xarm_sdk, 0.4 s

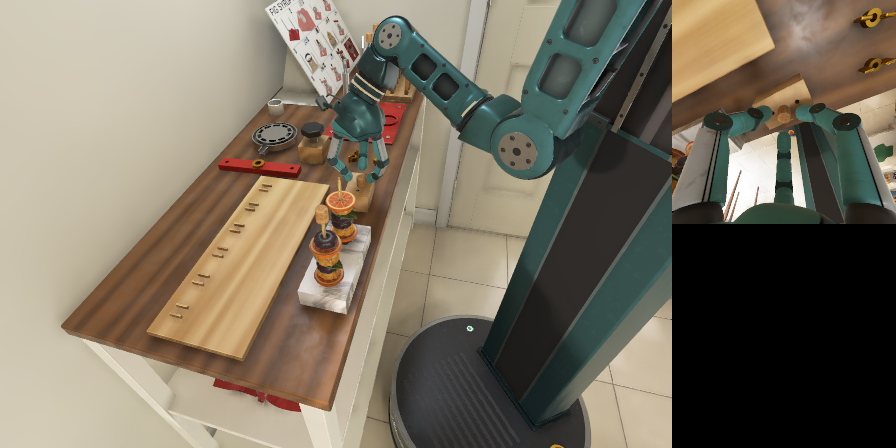R 251 -278 916, 0 0 -100, -100 2 0, 34, tips 0 -25 152, 22 13 152, -22 13 152. Base. Camera 478 296 1356, -20 -70 -69, -94 34 -7
arm.set_servo_cartesian([251.4, -278.2, 916.3, 179.7, 0.0, -91.4])
arm.set_gripper_position(195)
arm.move_thumb(0.0, -25.1, 152.1)
arm.move_index(22.0, 12.7, 152.4)
arm.move_middle(-21.9, 12.6, 152.5)
base.move(0.0, 0.0, 0.0)

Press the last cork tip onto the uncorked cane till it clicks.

arm.set_servo_cartesian([251.6, -278.6, 898.6, 179.8, -0.3, -91.3])
arm.set_gripper_position(197)
arm.move_thumb(0.0, -25.0, 152.2)
arm.move_index(22.1, 12.7, 152.3)
arm.move_middle(-22.3, 12.5, 152.0)
base.move(-0.2, 0.0, 0.0)
